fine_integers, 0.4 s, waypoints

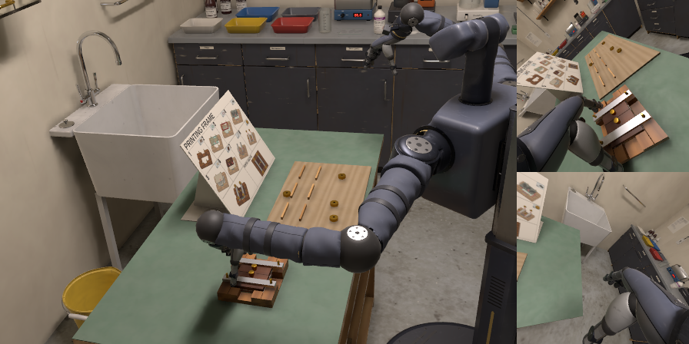R 537 -246 293, 0 0 -100, 100 0 0, 96, tips 15 -12 123, 21 106 124, 4 106 125, -13 107 122, -28 104 102. L 291 607 83, 4 0 -100, -55 84 -2, 96, tips 15 13 123, 23 -106 124, 6 -106 125, -10 -40 66, -21 -39 60. Base. Camera -607 1228 966, 68 -54 -50, -65 -75 -8
53742,-24643,29306,-22210,-22214,7,9600,1494,-1202,12307,2111,10564,12424,395,10632,12533,-1254,10667,12163,-2815,10435,10223,29074,60668,8327,-8853,29772,-181,9600,1512,1250,12279,2340,-10615,12414,610,-10587,12516,-1001,-4023,6602,-2137,-3893,5956,0,0,0

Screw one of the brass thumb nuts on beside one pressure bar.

53749,-24665,29298,-22210,-22214,5,9600,1492,-1200,12307,2112,10562,12425,393,10631,12533,-1256,10666,12164,-2816,10434,10224,30429,56409,8273,-9589,29553,-181,7173,1513,-644,12443,2332,-9099,12581,609,-9236,12515,-1003,-4022,6605,-2064,-3905,5905,2,-1,0
